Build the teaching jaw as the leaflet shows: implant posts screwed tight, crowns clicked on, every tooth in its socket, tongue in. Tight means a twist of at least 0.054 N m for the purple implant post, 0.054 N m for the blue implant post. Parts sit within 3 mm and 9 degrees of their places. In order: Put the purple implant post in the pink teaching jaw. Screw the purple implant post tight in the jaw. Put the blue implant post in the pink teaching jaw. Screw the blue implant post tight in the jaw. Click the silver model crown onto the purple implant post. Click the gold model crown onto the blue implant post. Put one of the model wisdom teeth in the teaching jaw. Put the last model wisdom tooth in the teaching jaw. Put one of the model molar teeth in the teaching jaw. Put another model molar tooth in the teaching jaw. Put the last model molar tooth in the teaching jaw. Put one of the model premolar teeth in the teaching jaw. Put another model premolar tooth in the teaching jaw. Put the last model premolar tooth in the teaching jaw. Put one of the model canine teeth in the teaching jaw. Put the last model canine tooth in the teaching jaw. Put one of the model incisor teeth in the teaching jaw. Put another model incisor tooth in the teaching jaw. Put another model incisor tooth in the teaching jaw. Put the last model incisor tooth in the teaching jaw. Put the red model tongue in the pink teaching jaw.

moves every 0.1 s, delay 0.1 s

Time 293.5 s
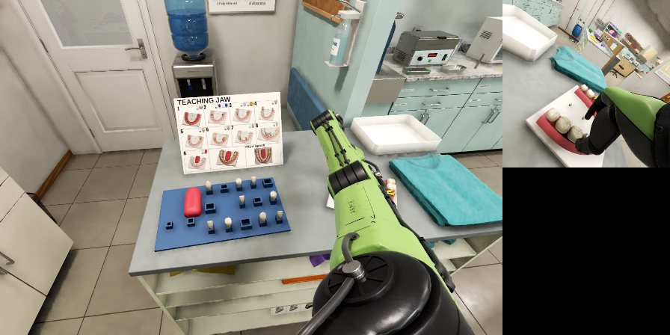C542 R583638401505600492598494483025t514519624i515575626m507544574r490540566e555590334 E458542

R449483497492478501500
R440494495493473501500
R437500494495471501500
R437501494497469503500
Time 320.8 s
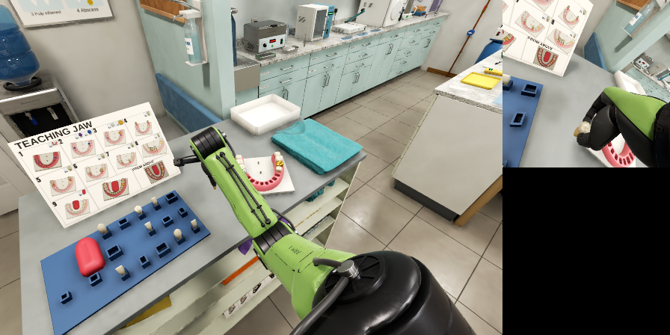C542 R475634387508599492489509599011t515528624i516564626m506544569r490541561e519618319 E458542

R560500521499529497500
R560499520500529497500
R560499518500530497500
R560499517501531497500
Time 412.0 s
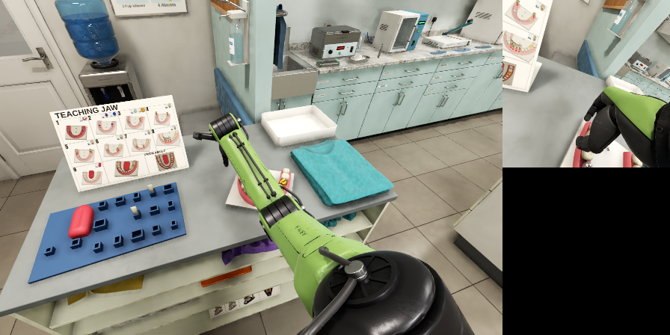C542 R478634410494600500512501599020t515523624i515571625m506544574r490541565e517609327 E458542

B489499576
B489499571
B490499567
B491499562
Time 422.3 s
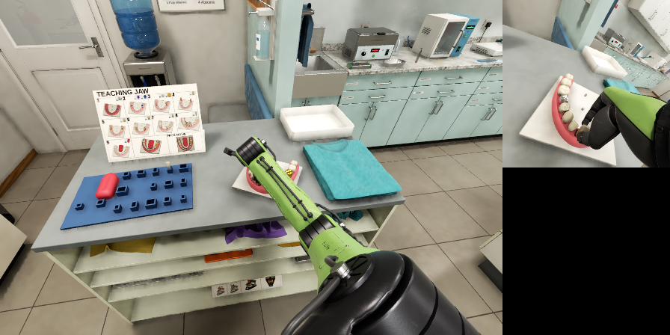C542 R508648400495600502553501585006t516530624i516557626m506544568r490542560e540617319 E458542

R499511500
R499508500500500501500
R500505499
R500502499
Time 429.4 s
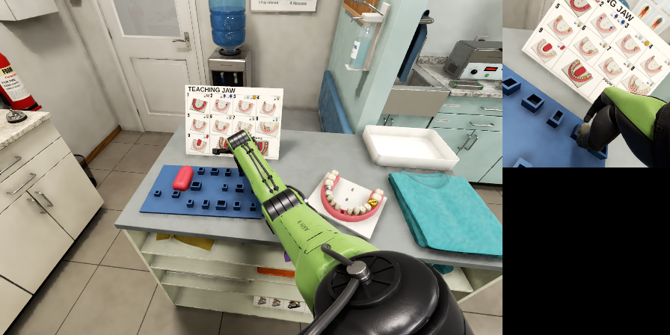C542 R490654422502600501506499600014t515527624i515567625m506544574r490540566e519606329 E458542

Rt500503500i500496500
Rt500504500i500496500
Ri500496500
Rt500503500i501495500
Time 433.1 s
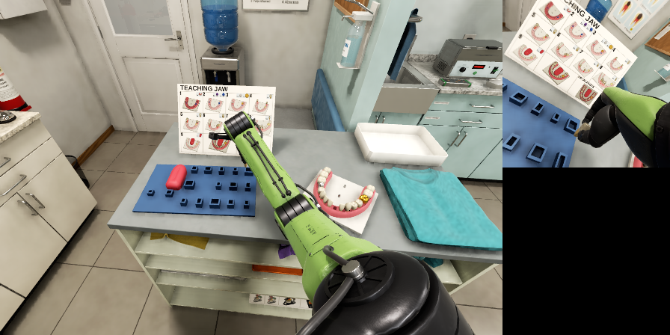C542 R495634411505600499517500599004t515533624i516559626m507544569r490541561e532609324 E458542

B442503447
B441503445
B445503448
B453502457
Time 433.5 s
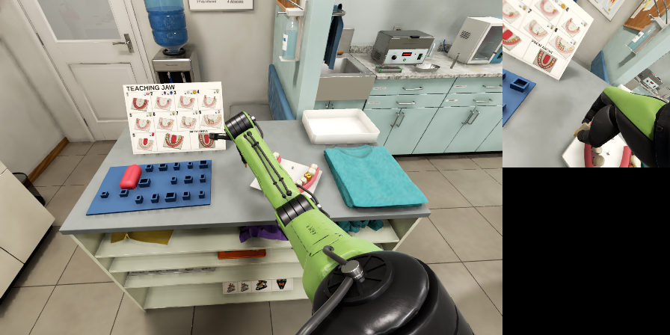C542 R494634411505600500517499599004t516533624i516559626m507544568r490541560e530609325 E458542

B464501467
R497501502 B478501480
hold
R496502502
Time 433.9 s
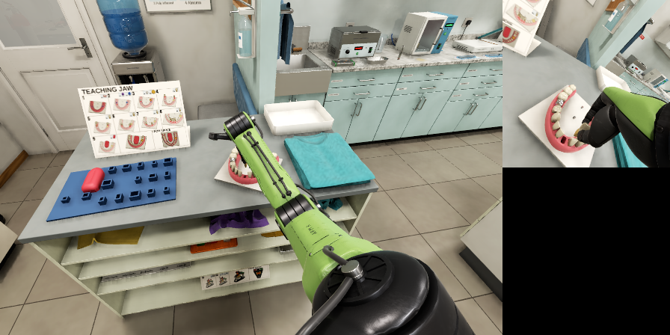C542 R494633412504600500517499599004t516533624i516559626m507544568r490541560e525609329 E458542

hold
hold
hold
hold
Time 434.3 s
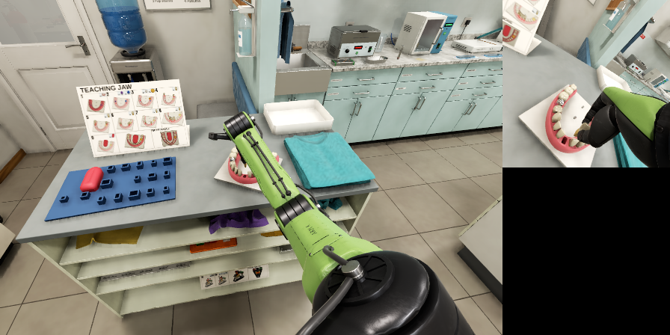C542 R494634411505600500516499599004t516533624i516559626m507544568r490541560e526609327 E458542

hold
hold
hold
hold
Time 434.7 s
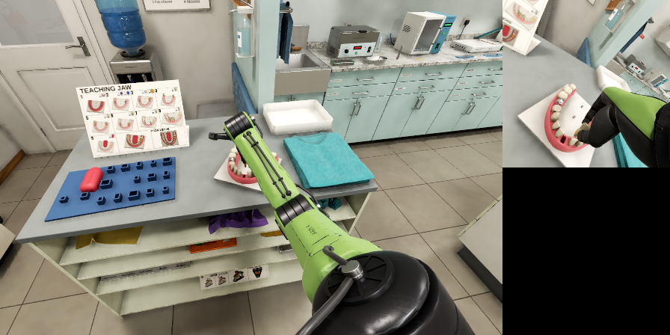C542 R494634411505600500516499599004t516533624i516559626m507544568r490541560e526609327 E458542

R498510498503498501500
R495520498505497502500
R496524498503498502500
R498521499501499501500
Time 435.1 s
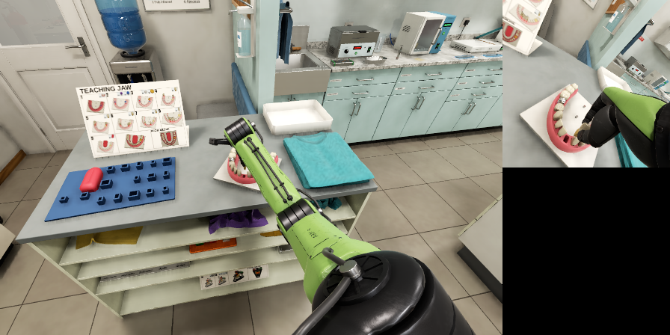C542 R493638411503600504514496599004t516533624i516559626m507544568r490541560e528612325 E458542

R499513499501499501500
hold
hold
hold
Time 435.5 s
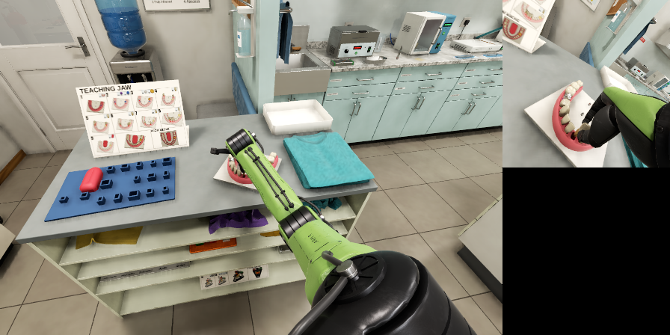C542 R493644411502600505513495599004t516533624i516559626m507544568r490541560e529614323 E458542

hold
R501502501
R501505501
R501509500
R500512500
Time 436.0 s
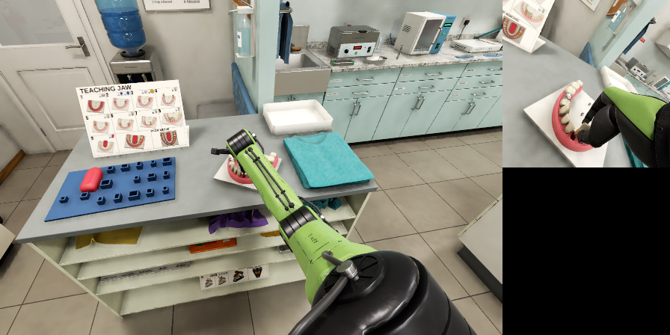C542 R493645411502600505513495599004t516533624i516559626m507544568r490541560e529614323 E458542

R500514500
R500513499500500501500
R500511499
R500508500
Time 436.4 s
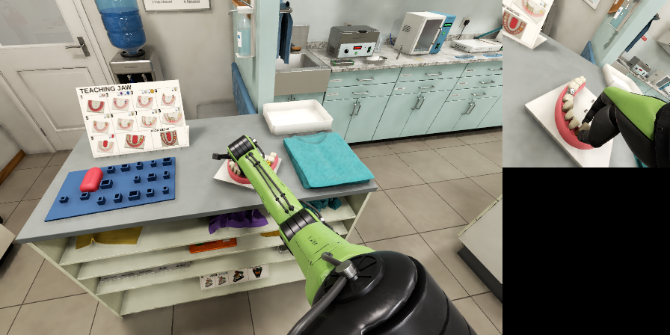C542 R493650411501600505513495599004t516533624i516559626m507544568r490541560e529615322 E458542

R500505500
hold
hold
hold
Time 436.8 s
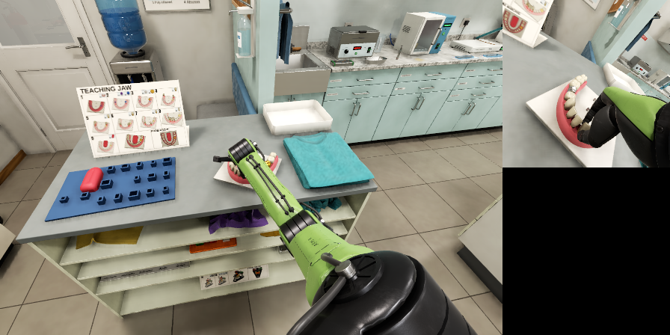C542 R493652411500600505513495599004t516532624i516558626m507544568r490541560e529616322 E458542

hold
R500501501t500502499i500498499
R500499501t500499500i500499500
R500498501t500499500i500502500
R500497501t500498500i500503500
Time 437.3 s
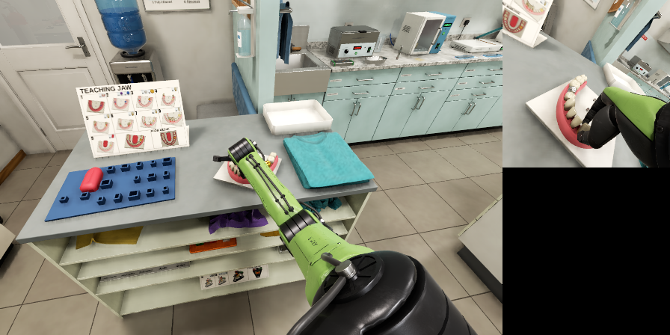C542 R493652411501600505513495599006t516531625i516559626m507544568r490541560e529616322 E458542

Rt500497500i499505500
Rt500494500i499508500m500500502r500500501
Rt500496500i499506500r500499503
Rt500499500m500500502r500499504
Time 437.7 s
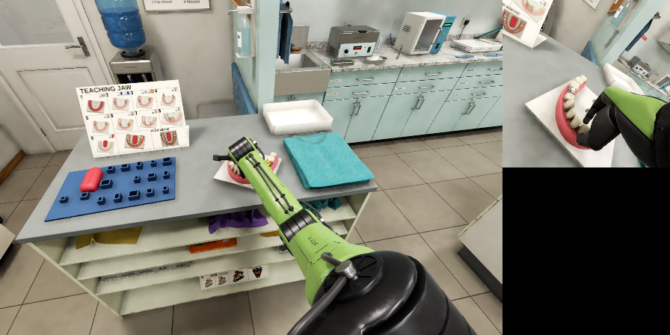C542 R493651411501600505513495599013t515526625i515565626m507544569r490541561e529615322 E458542

Rm500500502r500499504
Rm500500502
Rm500500502
Rm499500502r500500501
R500499500
R500494500m500500502
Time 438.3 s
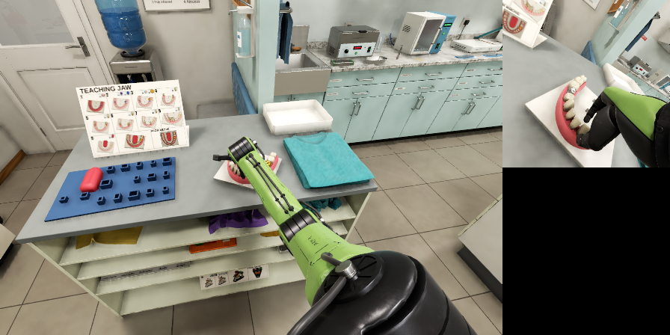C542 R493651411501600505513495599014t516526625i515567626m506544573r490540566e529615322 E458542

R500487500500500499500
R500477499500500498500
R500470499500500498500
R500467500500500498500
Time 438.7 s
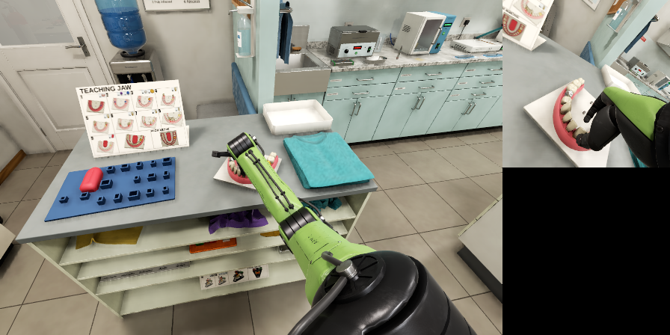C542 R493646411502600505513495599014t516526625i515567626m507544574r490540566e529614323 E458542

R500470500
R499481500
hold
hold
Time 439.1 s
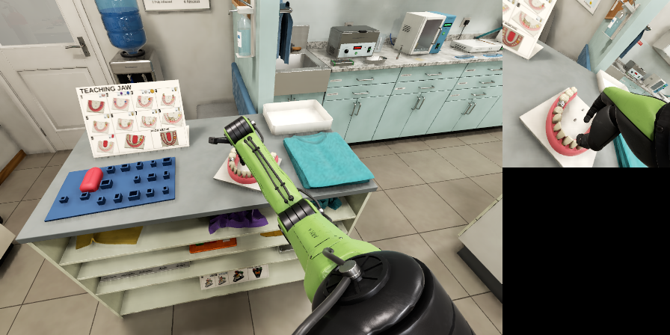C542 R493634411504600505513494599014t516526625i515567626m507544574r490540566e528611326 E458542

hold
R500500500500500500500
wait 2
R500514499497502501500t499506500i500494500
R499528498495503501500
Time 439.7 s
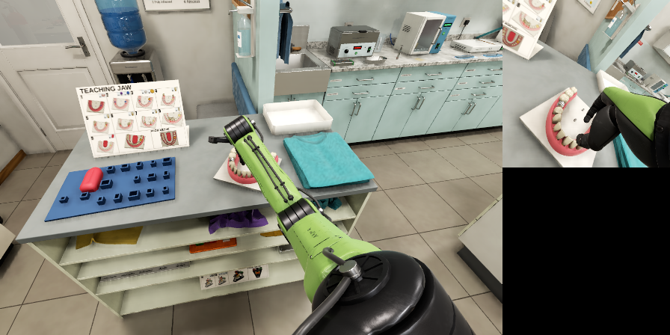C542 R493634411504600505513495599014t515527625i515567626m507544574r490540566e528611326 E458542

R499529498496502501500t500505500i501494500
R500520499498501501500t500505500i501493500
R500510500t500505500i501494500
Rt500505500i501493500
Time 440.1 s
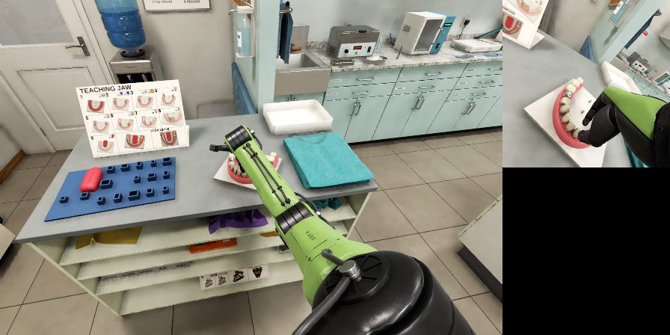C542 R493645411502600499516500599001t515535625i516557626m507544574r490540566e526613325 E458542

Rt500505500i501493500
Rt500505500
Rt500505500
Rt500504499i500495499m500500499
